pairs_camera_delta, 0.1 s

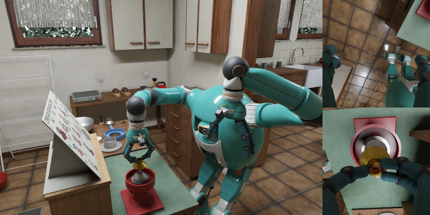R -91 216 870, 2 95 31, -93 13 -36, 16, tips 0 -19 130, 12 14 131, -12 15 131. L 215 112 688, 1 95 33, -68 -23 70, 126, tips 0 75 145, 12 -74 147, -12 -74 147. Base. Camera 685, -1 -95 -32

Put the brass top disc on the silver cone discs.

R: position x=+0 y=+24 z=+8 rotation rx=-0.1 ry=+0.0 rz=+0.0 grip=-15 thumb thumb_x=+0 thumb_y=+6 thumb_z=-2 index index_x=+0 index_y=-5 index_z=-3 middle middle_x=+0 middle_y=-6 middle_z=-4 | L: position x=+0 y=+0 z=+0
